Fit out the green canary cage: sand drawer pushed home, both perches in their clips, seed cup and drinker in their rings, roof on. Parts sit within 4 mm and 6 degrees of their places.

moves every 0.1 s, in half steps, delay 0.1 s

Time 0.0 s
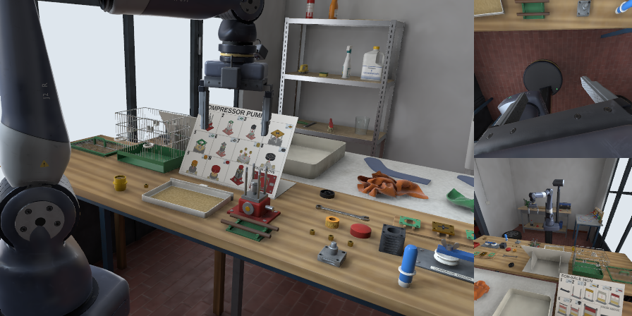C518 R501545437499600501596501474110e429477395

hold
B502502499
B507506497
B514512493
B521518490
B528524487
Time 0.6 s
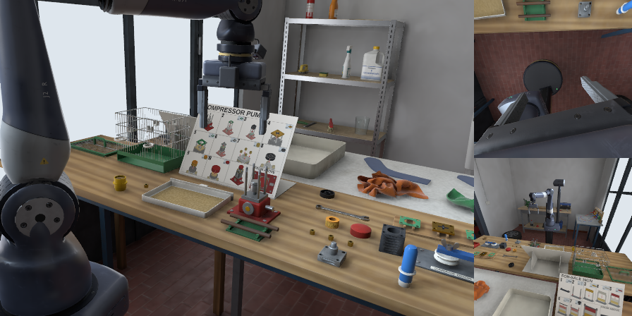C518 R500545440499600501596501472110e427477399

B533529484
B539533482
B544537480
B547540478
B550543476
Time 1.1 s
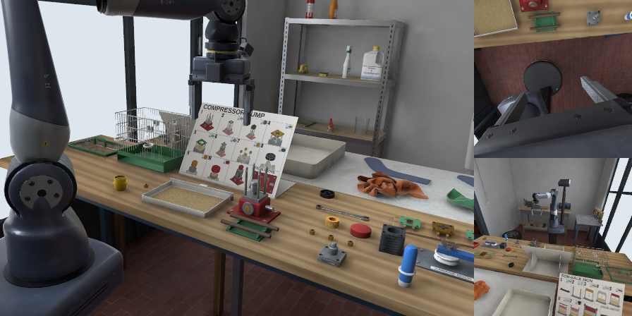C518 R492545460499600501594501466110e418477421

B551543476
B552544475
B553545475
B553544475
B550542476
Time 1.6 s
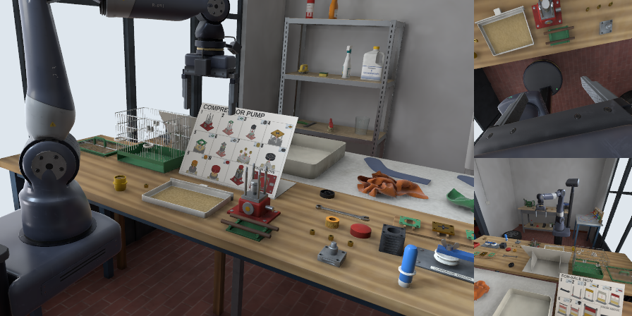C518 R485545487500600501590501457110e407477455

B546539478
B542537480
B538533482
B532528485
B527522487
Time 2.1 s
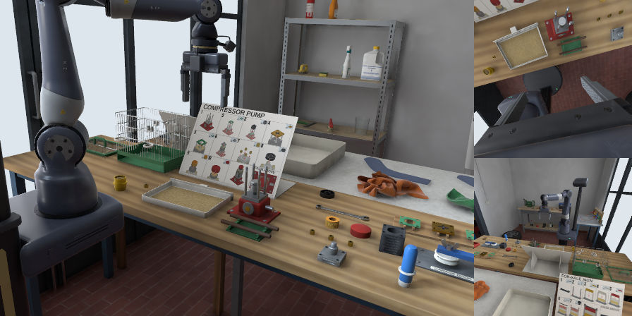C518 R480545510500600501587501450110e401477485

B520517490
B513511494
B506505498
hold
hold
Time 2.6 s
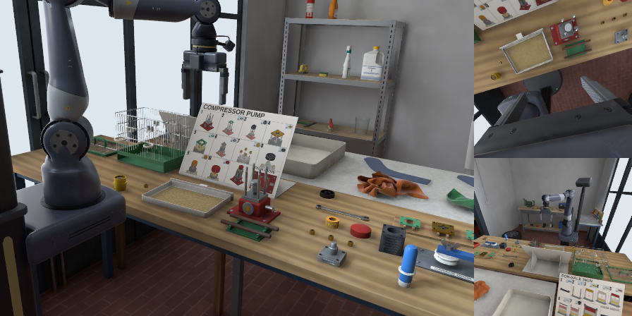C518 R480545518500600501586501448110e399477497

hold
hold
R498516514500510500460
R497536530500524500460
R496556547500536500460
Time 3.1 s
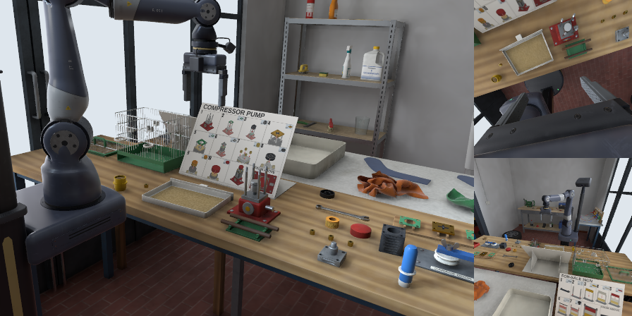C518 R479547519500600501583501444103e399477497

R496570560500544500460
R494578565500548500466
R493580567501550498500
R494578565501550498500
R494578565502550501500
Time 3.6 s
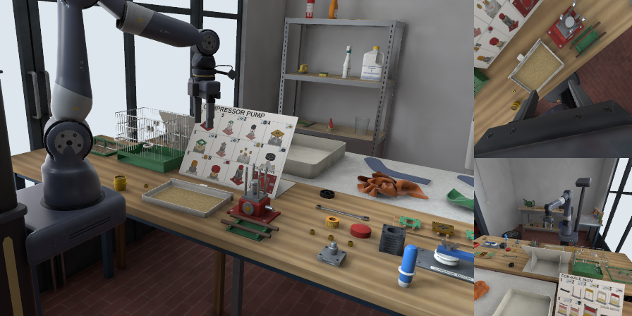C518 R478567536500600500551500414058e406478502

R493580567502552501500
R494578565501552498500
R493580567501552498500
R493580567503552499500
R496580566503550499500
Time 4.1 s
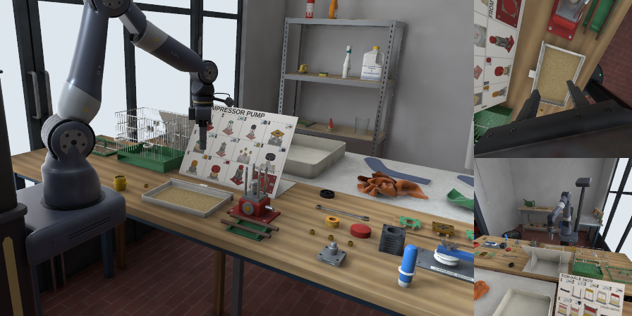C518 R476589554500600500505500400056e419482513

R494578565502550501500
R495572561502548501500
R494568557501546498500
R496554545501536498500
R497536530502524501500
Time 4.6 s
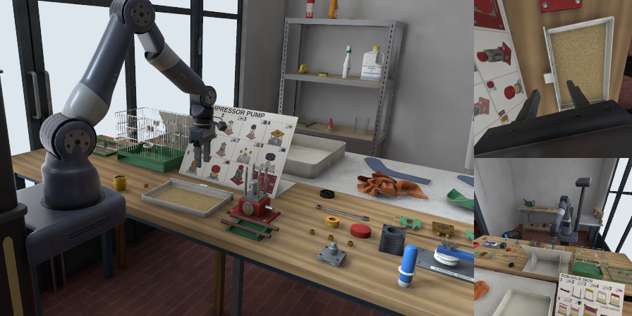C518 R475609571500600499462499408056e430491529

R498516514502512501500
hold
hold
hold
hold
hold
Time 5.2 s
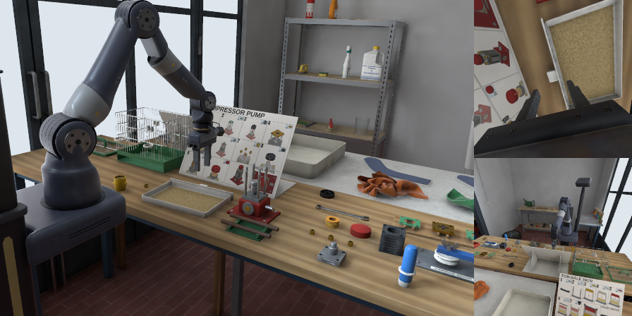C518 R475613574500600500455500411056e432494533

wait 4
R499498497
hold
hold
hold
R501524496
R502550492
R503568490
R501574492
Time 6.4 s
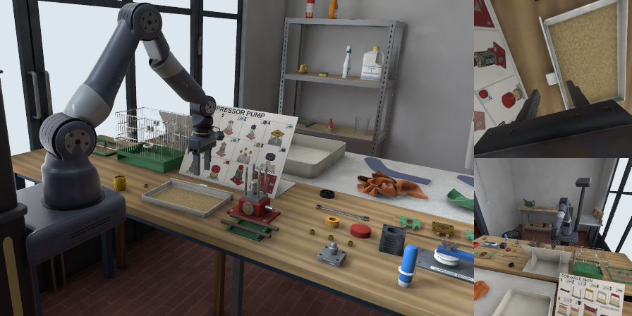C518 R475618573500600500455500411056e435496535

R500566494
R499548496
R501524498
hold
hold
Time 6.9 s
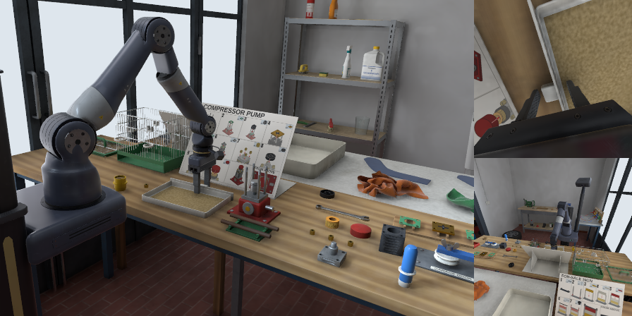C518 R475633572500600500455500411056e442504541

R498498499501500498460
R498498499501500498460
R499498497500500500460
R499500497500500500460
R501500498500500500465
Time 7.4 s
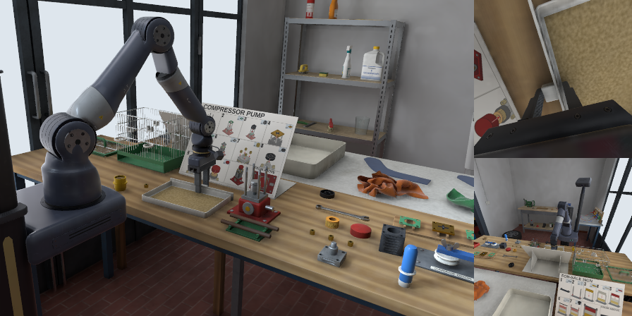C518 R475633572501600500455500411035e441504541

hold
hold
hold
R498476499
R496450499500498500500
R484428503500486500500
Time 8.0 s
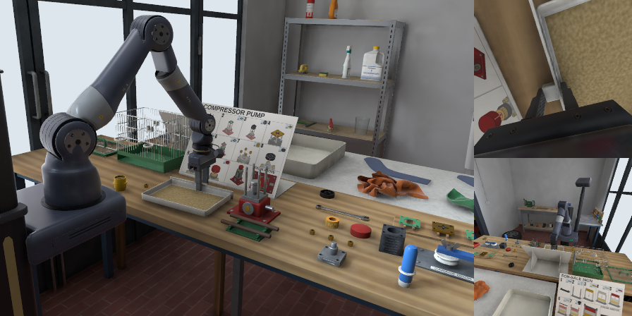C518 R475631572501600500455500411033e440502540

R468416509499472502500
R454416513499462502500
R448424513500456500500
R445436514500452500500
R443444513497452501500
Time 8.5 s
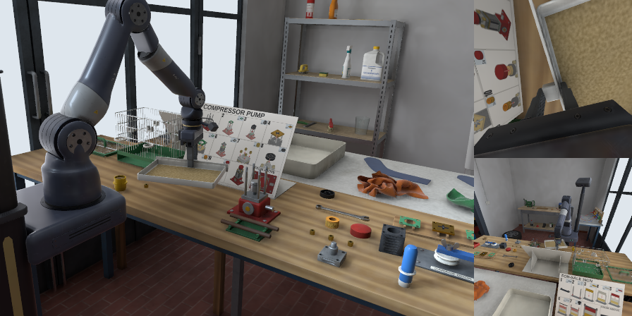C518 R465609575501600501485501401033e427491532

R442448511497452501500
R444448510500452500500
R445450508500452500500
R445452508499452502500
R443450509499452502500
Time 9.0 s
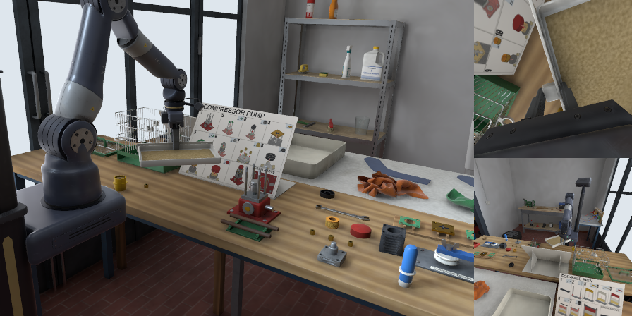C518 R449595578501600501531501405033e414484524

R445450508498454499500
R446450506498452499500
R444450505500452500500
R444452505499452502500
R444452505499452502500
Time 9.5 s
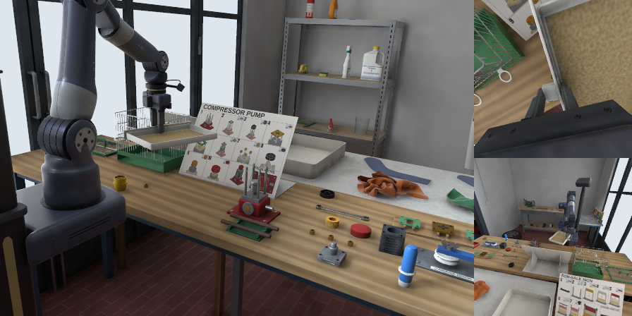C518 R434582580500600501570500429033e404479516

R446460504500454500500
R445468501500452500500
R446482500498452499500
R444492499498452499500
R442498498500452500500
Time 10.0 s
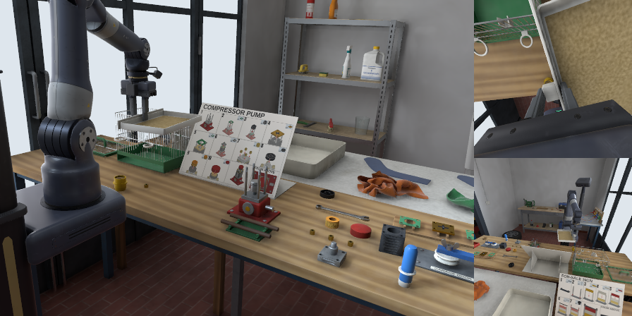C518 R418574581500600501595500468033e398478509

R444498497500454500500
R445498495500454500500
R445498495500452500500
R446498493500452500500
R444498493500452500500
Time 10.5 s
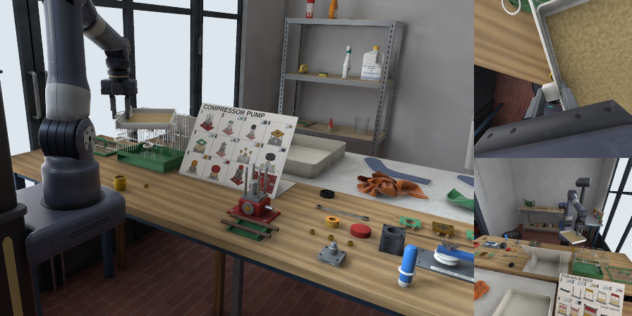C518 R403574580500600501599500513033e396477505

R446498493500452500500
R446500493500452500500
R444504491500454500500
R444514491500452500500
R451544491500456500500
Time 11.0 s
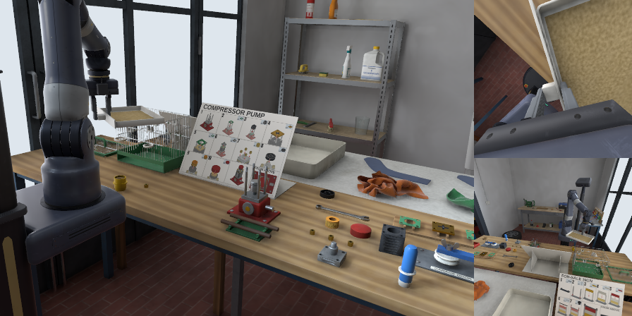C518 R387575578500600501583500556033e394477503

R457574491500462500500
R461594490500468500500
R469598492500474500500
R475600494502476501500
R479596500502478501500
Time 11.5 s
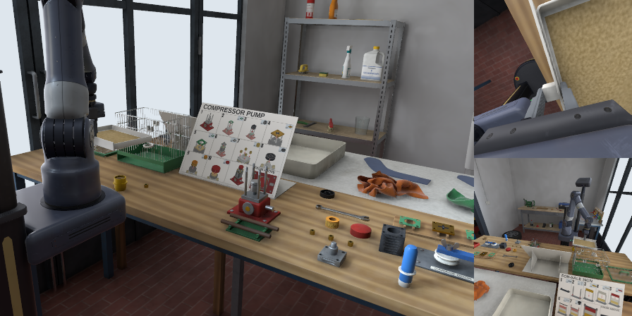C518 R376597576500600500560500580033e390479516

R496584518502486501500
R514568534500492500500
R522548536
R519530527
R510512514
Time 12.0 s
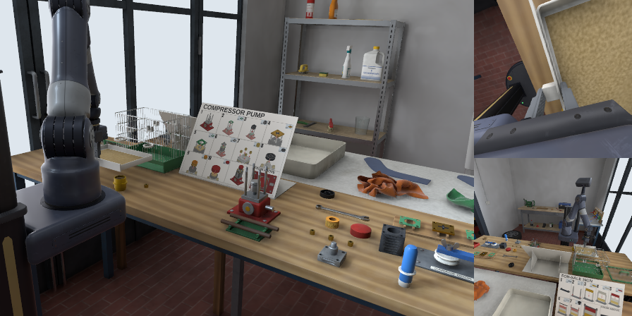C518 R377617583499600499552501585033e386487537

R505502504
hold
hold
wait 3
R515506511503502499500
R529516520
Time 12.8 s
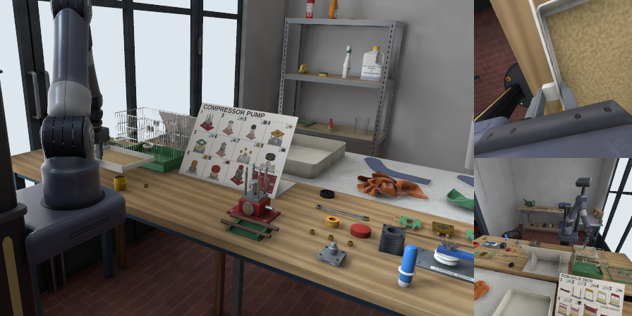C518 R378618584499600500552500585033e386488539

R525532514
R513544504502498501500
R504544499502496501500
R503538497
R503520497501498498500
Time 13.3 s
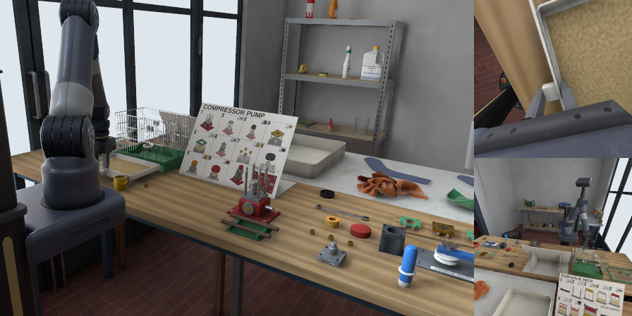C518 R382628587499600501551500586033e388494549

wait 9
R503498499
hold
hold
R502498501
R503498503
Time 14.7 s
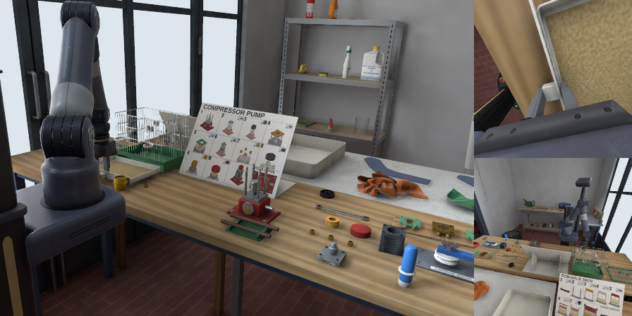C518 R383630587500600501551500586033e387495551

R506498506499500502500
R508498509
R508498509
R507498504
R506498500
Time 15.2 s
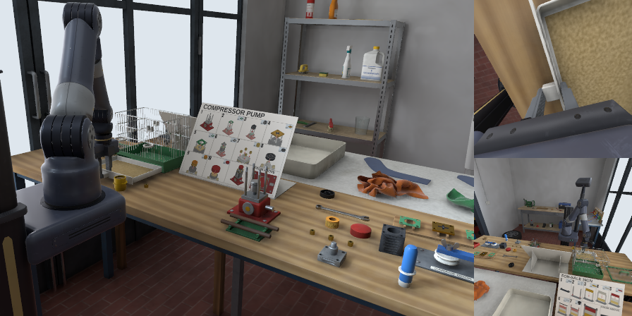C518 R384630589499600500551501586033e389496552

hold
R503498497
R506498502
R506498506
R506498506
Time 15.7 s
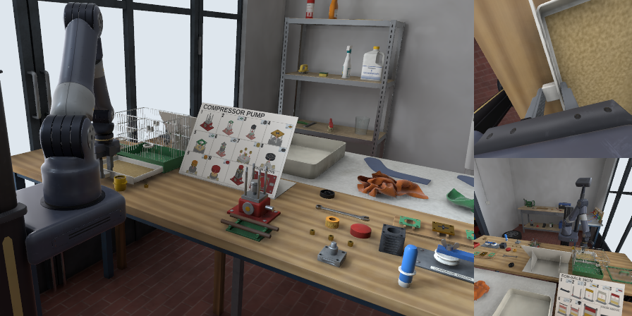C518 R385630590499600500551501586033e389496552

R506498506
R501498496
hold
hold
hold
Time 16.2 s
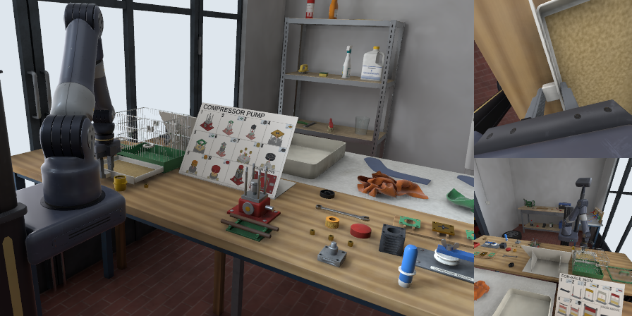C518 R385630590499600500551501586033e389496552

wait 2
R496496492
R492496487503500499500
R490498484
R492498485501500498500
hold
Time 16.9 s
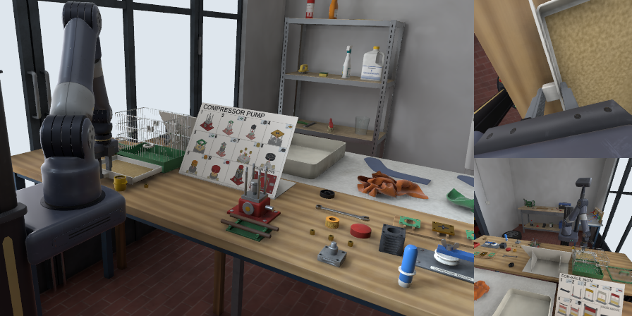C518 R384630588499600501551500586033e388496551

hold
R501498498
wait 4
R502498501
R501498503
R502498507499500502500
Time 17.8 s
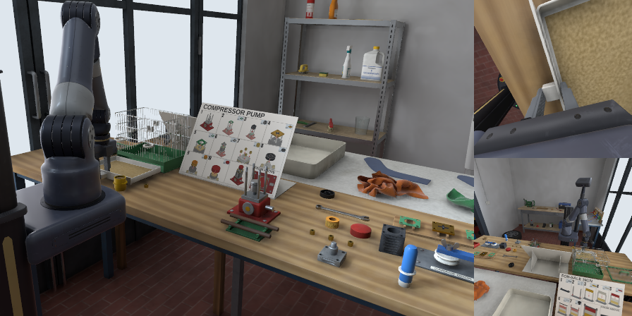C518 R383630587500600500551500586033e388495551

R506498508
R508498507
R506498502503500499500
R505498497
R505498497
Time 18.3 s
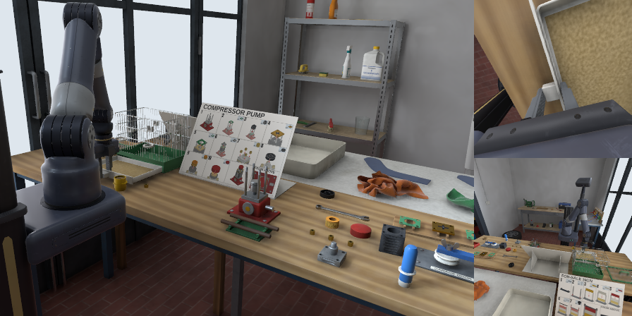C518 R384630589499600500551500586033e389496552

R504498499
R505498504
R506498506
R506498508
R505498506
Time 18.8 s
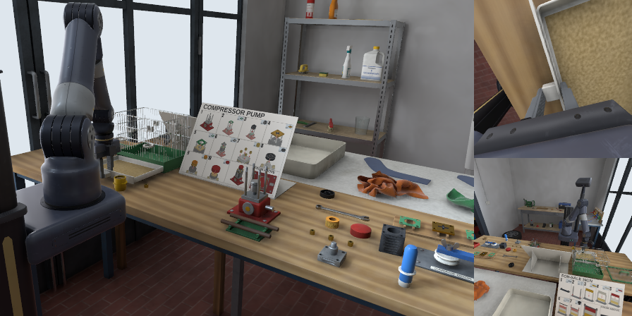C518 R385630590499600500551500586033e389496552

R501498498
hold
hold
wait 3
R501498498
R497498491
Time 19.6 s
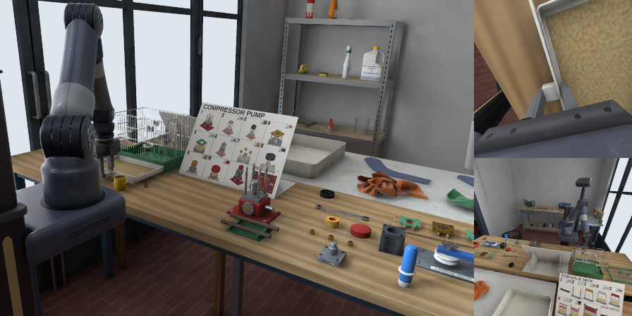C518 R385630590499600500551500586033e389496552

R492498485500500500500
R491496482
R491498482
hold
R499498496
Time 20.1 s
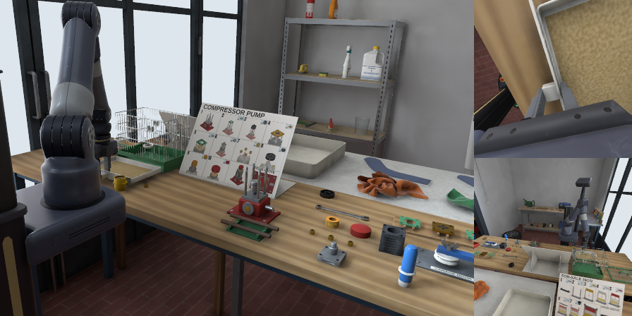C518 R383630587499600500551500586033e388495551

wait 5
R502496501
R502496507
R503498509
R505498510
R506498506
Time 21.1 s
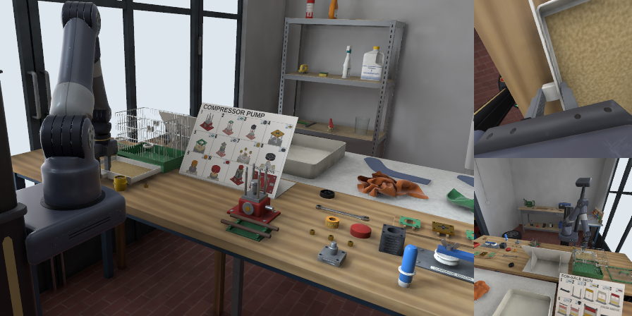C518 R383630588499600500551501586033e388496551

R506498502
R505498497
R505498497
R504498499
R505498504
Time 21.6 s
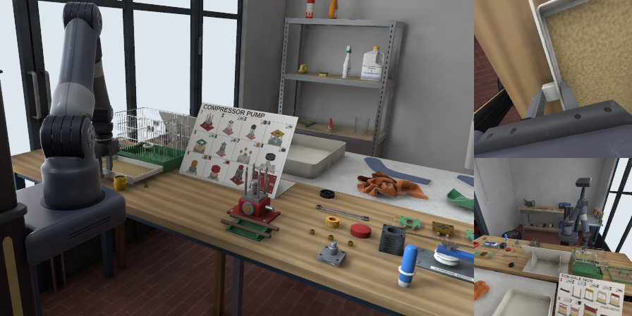C518 R385630589499600500551500586033e389496552

R506498506
R506498508
R506498506
hold
R503498499
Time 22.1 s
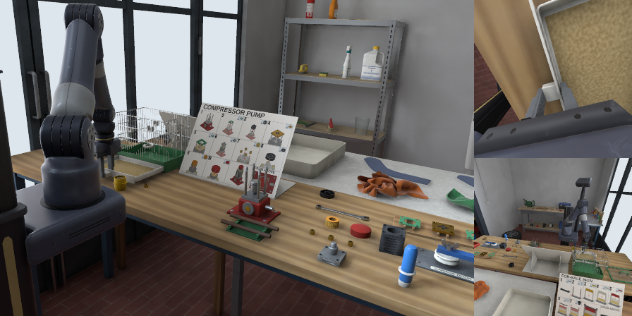C518 R386630591499600500551501586033e390496553

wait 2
R507498513501504498500
R512498529
R518500537502504501500
R520500536502504501500
R522498536
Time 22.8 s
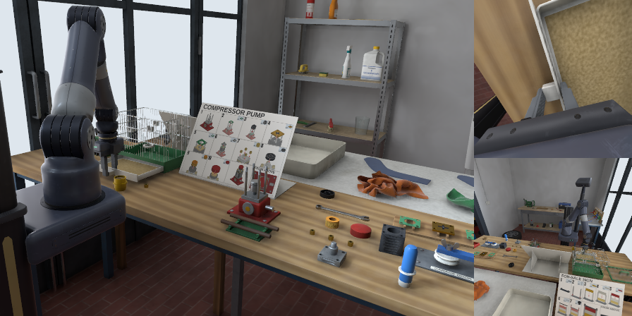C518 R388630596499600500552500585033e391498555

R522498536
R525500535
R525500535
R525498533
R523498533
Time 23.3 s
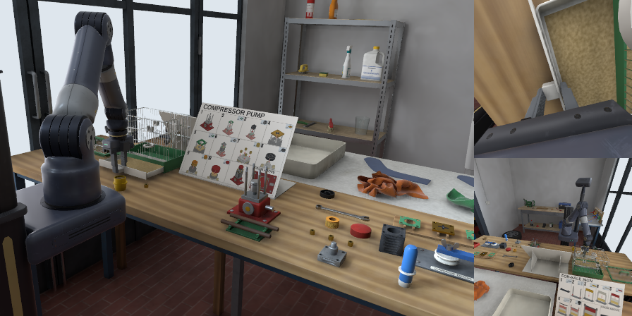C518 R394630606499600500553500585033e394502559

R522498530
R517500526
R510500514
hold
hold
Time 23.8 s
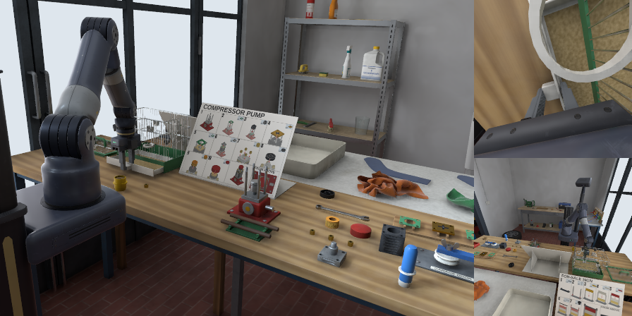C518 R399630614499600500553500585033e397505562

hold
hold
R501498498500500500518
hold
hold
hold
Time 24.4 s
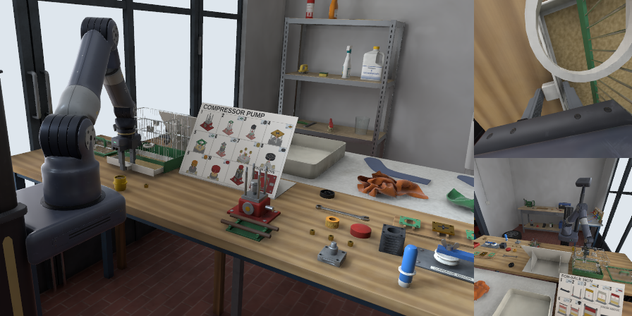C518 R399630614499600500553500585046e397505562

R501496498
R501474498
R498454493
R482456469
R468474444
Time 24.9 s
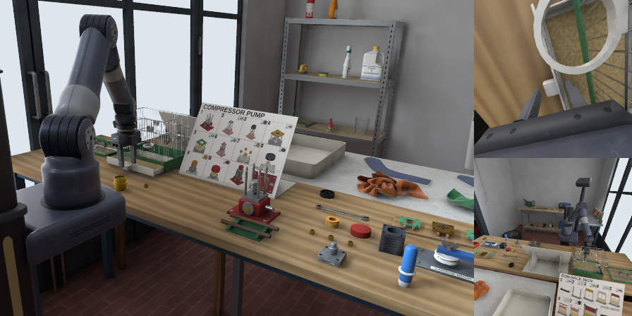C518 R399625614499600500553500585051e397502559

R462502440
R471526451
R490538480
R508536509
R520520529
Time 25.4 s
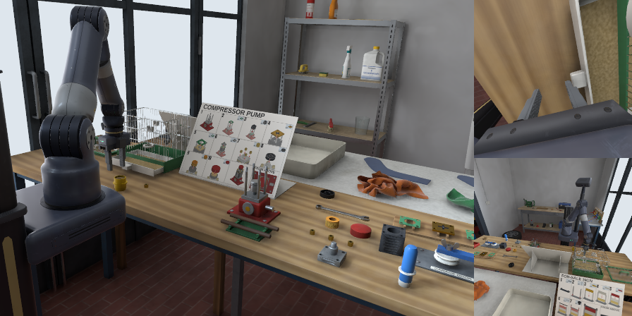C518 R391627602500600500553500585051e393499555

R526506538
R526500538
R524500531
R514498517
R505498506
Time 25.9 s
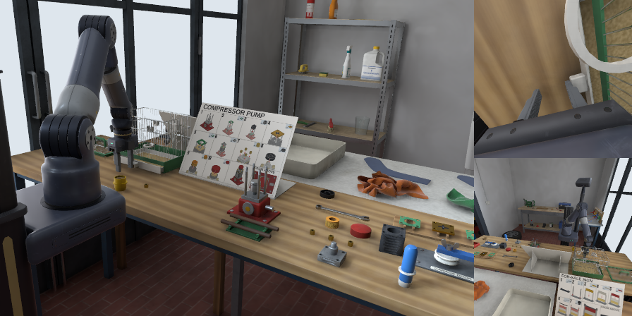C518 R397630611499600500553500585050e396504561

hold
hold
R502498501
R505498504
R506498506
R508498509
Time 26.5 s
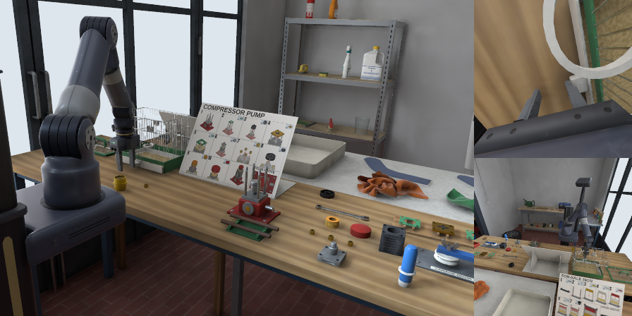C518 R398630613500600500553500585050e397505562

R508500509
R506500506
R501500498
hold
hold
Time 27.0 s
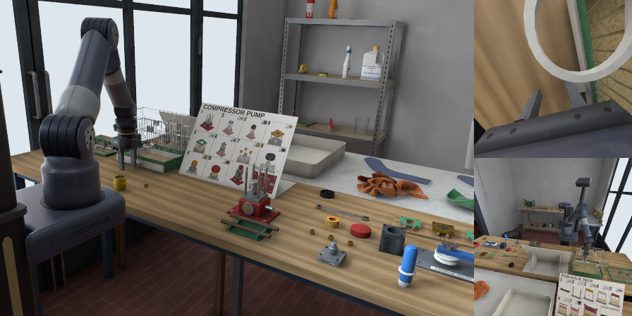C518 R399630614499600500553500585050e397505562

hold
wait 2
R493478487
R487456475
R479434460
R478426449500504500484
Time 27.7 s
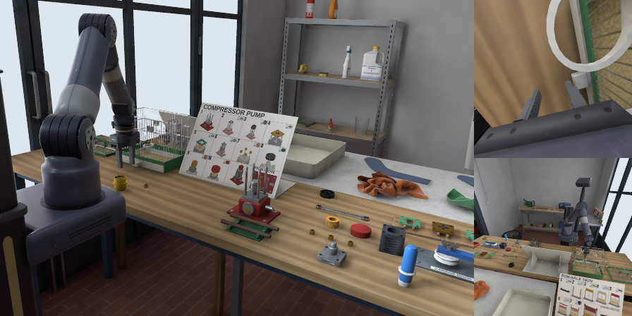C518 R397626612500600500553500585051e396501559

R500432435500520500500
R532452426497538501500
R560472425499552502500
R574488425500560500500
R578496426498562499500
